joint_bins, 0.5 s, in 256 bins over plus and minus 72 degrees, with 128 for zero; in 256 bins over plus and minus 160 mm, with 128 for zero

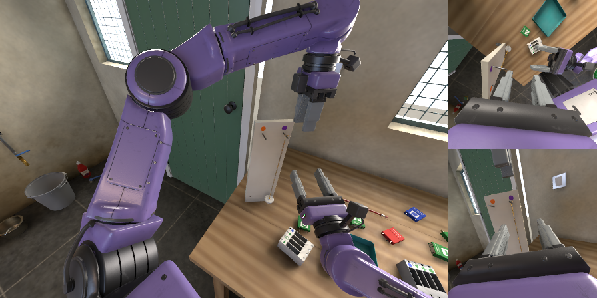R joints 88 28 77 117 -48 54 102, 508 122 308, 66 73 17, 74 -67 0, 60. L joints 142 22 51 63 9 -128 -146, 536 180 441, -7 -8 -99, -66 -74 10, 40. Torso joints 743. Base. Camera 112 59 670, 56 53 -63, 69 -73 0

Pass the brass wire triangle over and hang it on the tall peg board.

done
